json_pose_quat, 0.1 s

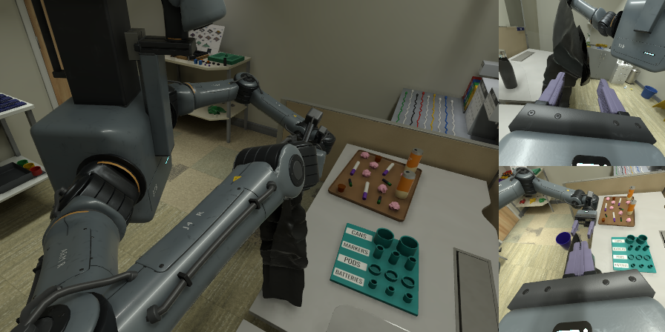R 425 -73 1228, 23 85 -48, 97 -25 1, 2. L 458 97 1080, -59 -81 -3, -81 59 0, 62. Base. Camera 291 -635 1581, 3 83 -56, 100 -1 4
{"right": {"position": [0.425, -0.073, 1.228], "rotation": [0.311, -0.679, -0.526, -0.407], "gripper": 0.002}, "left": {"position": [0.458, 0.097, 1.080], "rotation": [0.620, 0.325, -0.640, 0.318], "gripper": 0.062}, "base": [0.000, 0.000, 0.000]}

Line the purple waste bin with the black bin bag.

{"right": {"gripper": 0.000}, "left": {"position": [0.448, 0.082, 1.080], "rotation": [0.621, 0.328, -0.637, 0.316], "gripper": 0.063}}
